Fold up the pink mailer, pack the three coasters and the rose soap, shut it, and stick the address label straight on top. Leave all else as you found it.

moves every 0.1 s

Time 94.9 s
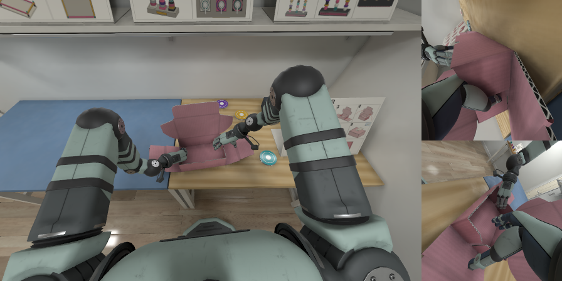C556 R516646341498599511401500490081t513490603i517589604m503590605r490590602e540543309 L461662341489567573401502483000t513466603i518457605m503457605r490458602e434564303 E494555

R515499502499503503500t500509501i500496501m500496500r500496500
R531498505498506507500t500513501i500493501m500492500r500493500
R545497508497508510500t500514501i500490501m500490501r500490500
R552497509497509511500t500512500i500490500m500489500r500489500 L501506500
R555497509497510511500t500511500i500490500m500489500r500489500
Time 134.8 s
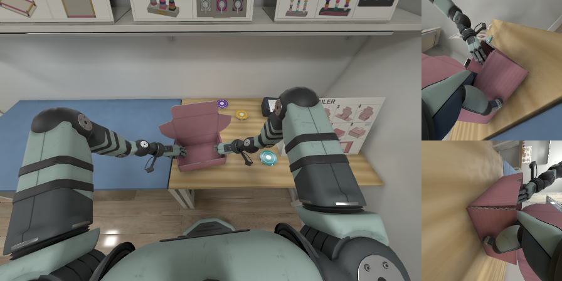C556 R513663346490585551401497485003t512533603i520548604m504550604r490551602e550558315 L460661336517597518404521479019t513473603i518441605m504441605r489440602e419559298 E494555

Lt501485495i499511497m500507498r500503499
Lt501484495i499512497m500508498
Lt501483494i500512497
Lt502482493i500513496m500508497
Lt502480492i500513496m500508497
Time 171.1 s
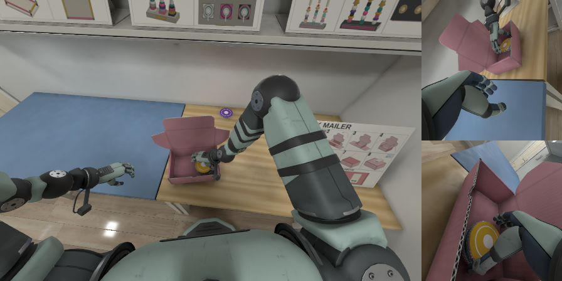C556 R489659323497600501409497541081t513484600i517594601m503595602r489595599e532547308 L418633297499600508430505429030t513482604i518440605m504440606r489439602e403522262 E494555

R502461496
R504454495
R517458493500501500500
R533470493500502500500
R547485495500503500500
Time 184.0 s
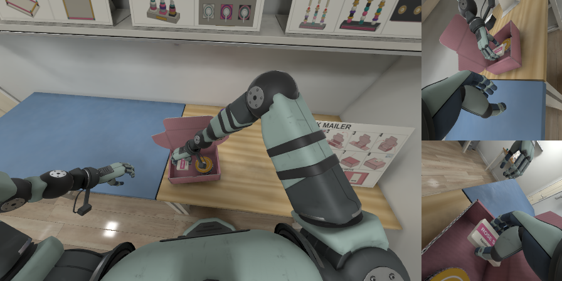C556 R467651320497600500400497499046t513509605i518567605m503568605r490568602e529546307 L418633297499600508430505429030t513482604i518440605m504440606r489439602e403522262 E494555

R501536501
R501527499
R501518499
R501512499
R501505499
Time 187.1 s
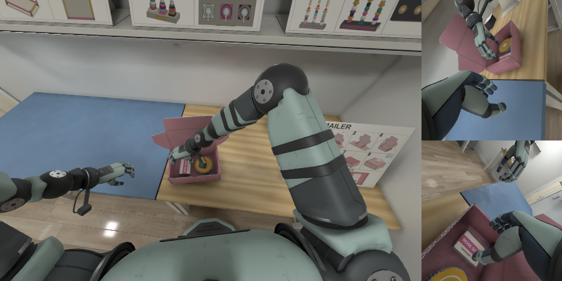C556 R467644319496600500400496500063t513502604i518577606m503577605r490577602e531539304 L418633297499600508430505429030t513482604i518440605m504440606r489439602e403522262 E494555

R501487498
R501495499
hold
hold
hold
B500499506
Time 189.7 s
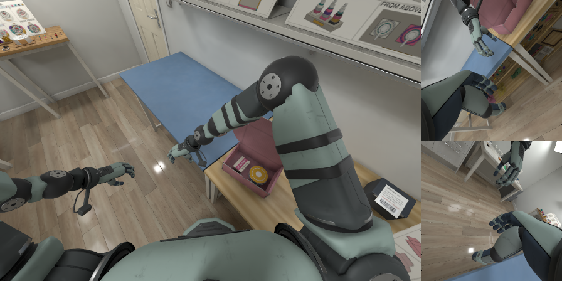C556 R467640319496600500400496500063t513502604i518577606m503577605r490577602e532536303 L418633297499600508430505429030t513482604i518440605m504440606r489439602e403522262 E494555

hold
hold
hold
R513488502502505500500i500501500r500501500
R526477506504510500500t500496500i500504500m500504500r500504500
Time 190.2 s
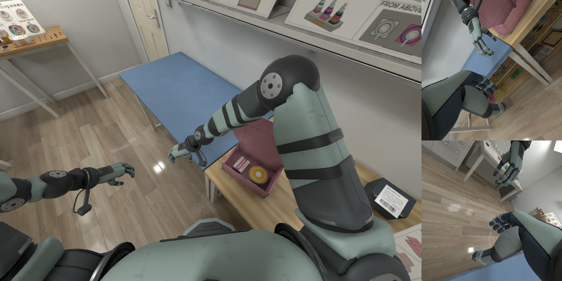C556 R467639318496600500400496500063t513502604i518577606m503577605r490577602e533534302 L418633297499600508430505429030t513482604i518440605m504440606r489439602e403522262 E494555

R536469508505514501500t500493500i500507500m500507500r500508500
R540466509506516501500t500490500i500509500m500510500r500510500
R541463511506517500500t500489498i500510498m500511499r500511499
R541463511506517500500t500489496i500510496m500511497r500511497
R540463512506517500500t500489495i500511494m500512495r500510495
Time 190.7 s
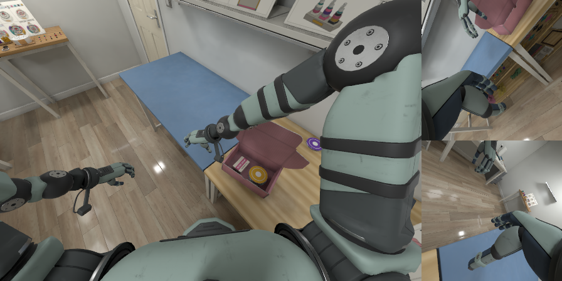C556 R488620325497599513405494529081t513489603i518589604m503590605r489591602e547517291 L418633297499600508430505429030t513482604i518440605m504440606r489439602e403522262 E494555

R540463513506517500500i500510494r500508495
R540464514506517500500t500495497i500509495m500505497
R541464515506517500500t500497498
R541464515506516500500
R540464515506516500500t500500499
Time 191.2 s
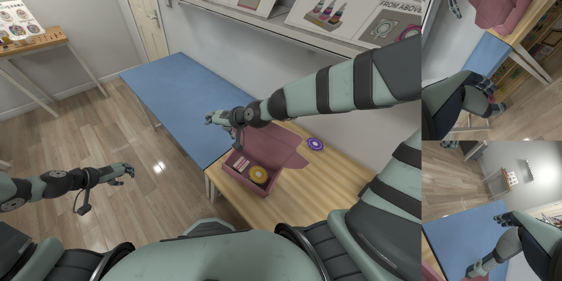C556 R509601334502597524418488556081t513480598i518597601m503599600r489599597e560506273 L418633297499600508430505429030t513482604i518440605m504440606r489439602e403522262 E494555

R538468513506515500500
R537471512505515500500e531498479
R539473511505514500500e563515491
R545474511505515500500e579529499
R551478509505515499500e572537500
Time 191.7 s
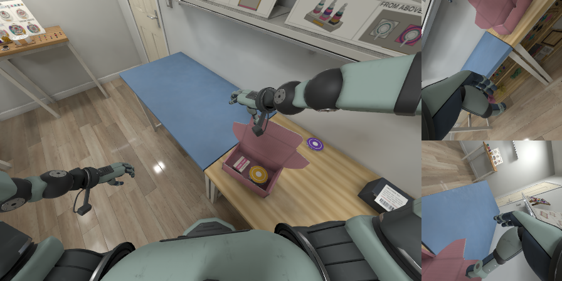C556 R529586341509594531435482574081t513481598i518597601m503599600r489599597e584509264 L418633297499600508430505429030t513482604i518440605m504440606r489439602e403522263 E494555

R554482507505514498500e560540499
R553487504504512498500e551543497
R553491501504511497500e546546496
R554496497503509497500e542552495
R555500493503508497500e538556492
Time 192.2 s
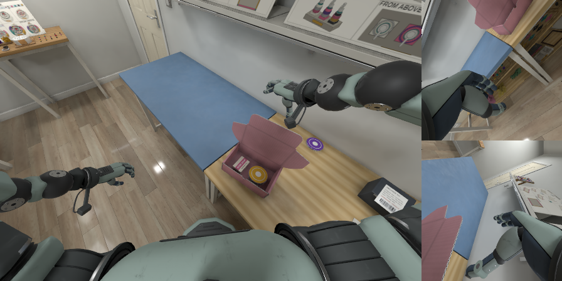C556 R557580343519592536452477584081t513481598i518597601m503599600r489599597e612534261 L418633297499600508430505429030t513482604i518440605m504440606r489439602e403522262 E494555

R556503491503508497500e532559491
R555505489502507497500e525561492
R553509488501506497500i500503498e519562491
R551515488500505497500
R547523491
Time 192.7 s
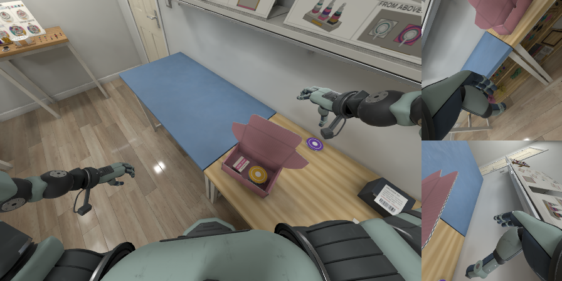C556 R586584339526590536461476589081t513481598i518597601m503599600r489599597e624567256 L418633297499600508430505429030t513482604i518440605m504440606r489439602e402522263 E494555

R544530494499501498500e503548481
R540538499497500498500e502534475
R538542504496499498500e500523477
R535542509497497498500
R533542512497496498500
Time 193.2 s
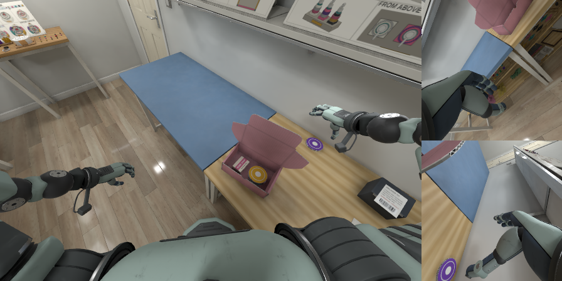C555 R606603340527591532459481589081t513481598i518597601m503599600r489599597e624585246 L418633297499600508430505429030t513482604i518440605m504440606r489439602e402522263 E494555

R533542514496497499500
R534541516497497499500
R534539517497497499500
R534538517497497499500
R534538517497497499500
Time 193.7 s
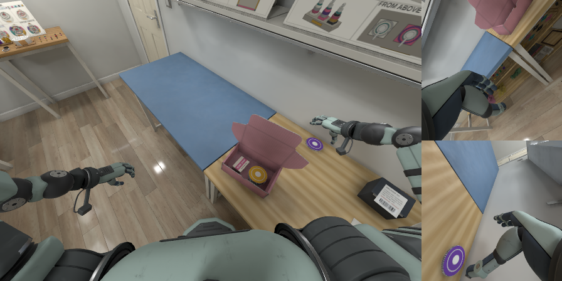C556 R624625349527593527454488588081t513481598i518597601m503599600r489599597e625583248 L418633297499600508430505429030t513482604i518440605m504440606r489439602e402522263 E494555

R535538517497497499500
R535536517497497499500
R536535517498497498500
R531530515498497498500i500503498
R522525512498497499500
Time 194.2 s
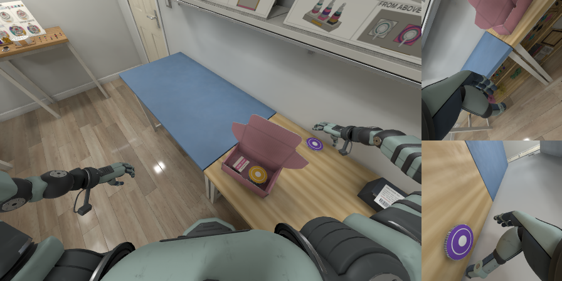C556 R641643357527593523449493586081t513481598i518597600m503599600r489599597e621569268 L418633297499600508430505429030t513482604i518440605m504440606r489439602e402522263 E494555

R511515507499497500500
R504506502
hold
R499498498500501500500
hold
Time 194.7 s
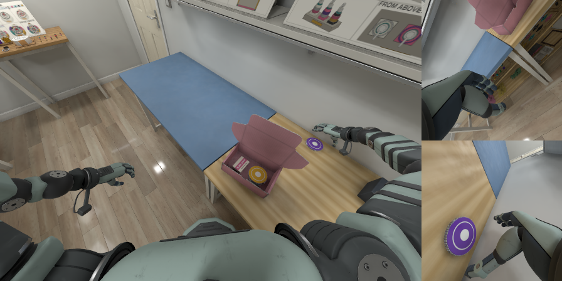C556 R646649360526594523447495585081t513481598i517597601m503599600r489599597e618572275 L418633297499600508430505429030t513482604i518440605m504440606r489439602e402522262 E494555

hold
R498507499
R497520499
R496529499
R496531499
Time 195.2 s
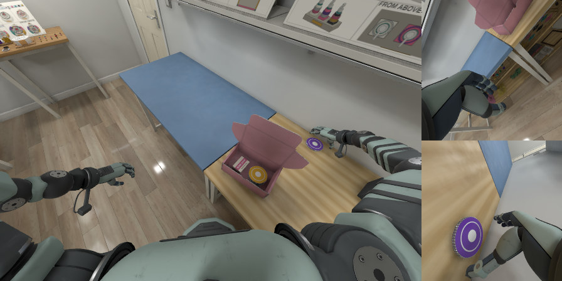C556 R646655360526594522447495585081t513481598i517597601m503599600r489599597e616576277 L418633297499600508430505429030t513482604i518440605m504440606r489439602e402522262 E494555

R497527499
R498521499
R499513498
hold
R499499499
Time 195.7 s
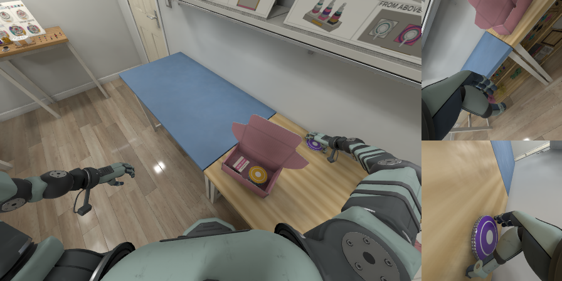C556 R645667359526594522448495585081t513481598i517597600m503599600r489599597e614584280 L418633297499600508430505429030t513482604i518440605m504440606r489439602e402522262 E494555

hold
hold
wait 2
R498498499
R497497499
hold
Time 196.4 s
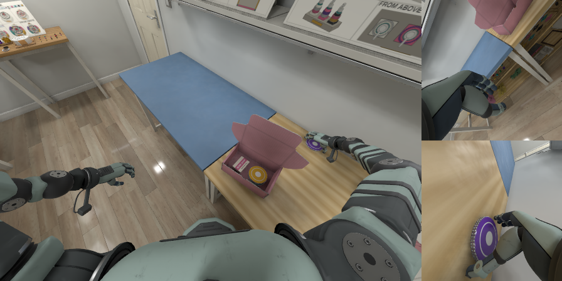C556 R644666360526594522447495585081t513481598i517598600m503599600r489599597e614584280 L418633297499600508430505429030t513482604i518440605m504440606r489439602e402522262 E494555

Rt501499500
hold
Rt500500501i500494503m500498501r500499501
Rt499504502i500487505m500495503r500495503
Rt499508505m500491505r500492505
Rt500510505m500489504r500490505
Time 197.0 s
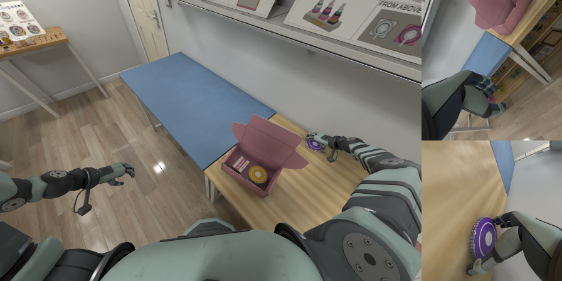C556 R644666360526594522447495585081t513483600i517588604m503594603r489595599e614584280 L418633297499600508430505429030t513482604i518440605m504440606r489439602e402522262 E494555

Rt500508504i500503499m500488502r500489503
Rt500508503m500490501r500489501
Rt500509502r500495500
Rt500507502i500498501m500497501r500498500
Rt501524503i500487503m500492500
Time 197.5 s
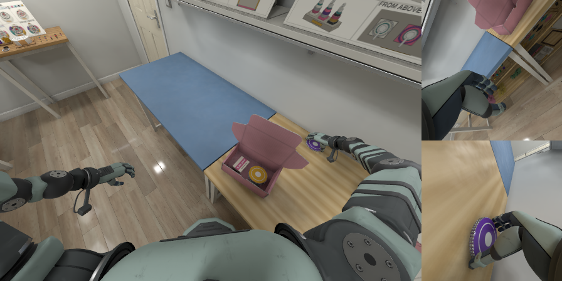C556 R644666360526594522448495585081t512491604i517590604m503585605r489583602e614583280 L418633297499600508430505429030t513482604i518440605m504440606r489439602e402522262 E494555

Rt502541501i500477504m500486500
Rt502546499i499476503m500483500
R499500499t502549498i499474503m501479499r500499500
Rt502546497i499472503r500495500
Rt502545497
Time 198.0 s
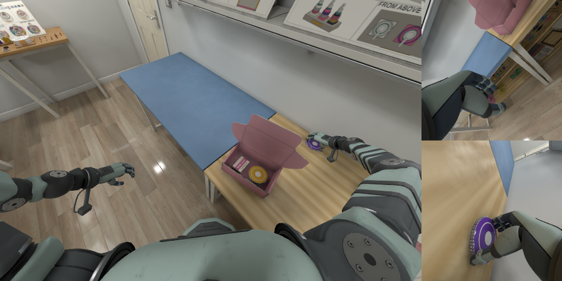C556 R645666360526594523448494585076t512496605i518587605m502583605r490582602e614583280 L418633297499600508430505429030t513482604i518440605m504440606r489439602e402522263 E494555

Rt502546497r500496500
R499499498
R498487495
R497474489499501499500i498471502
R496468474500503500500e523473456
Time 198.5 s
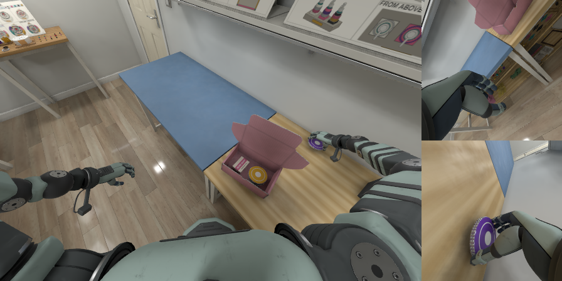C556 R644661358527594522448495585076t512496605i519586605m503583605r490578602e616577276 L418633297499600508430505429030t513482604i518440605m504440606r489439602e402522262 E494555

R494471459500503500500
R490475452500503501500e520514426
R487478453500503501500e509528430
R486480452500503501500e501529435
R484480453499504500500e495525443
